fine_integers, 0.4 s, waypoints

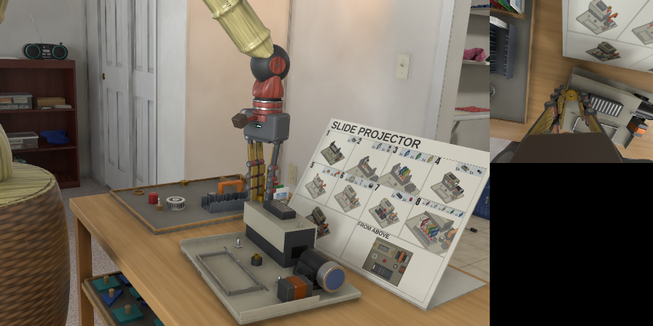R 570 -211 117, -1 -1 -100, 11 -99 0, 22. Base. Camera -126 -936 435, 64 73 -24, 76 -65 5
56954,-21068,11742,31319,1655,-116,2247,0,0,0

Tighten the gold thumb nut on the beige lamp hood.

56871,-20931,11767,29042,-12101,-65,0,70,59,1
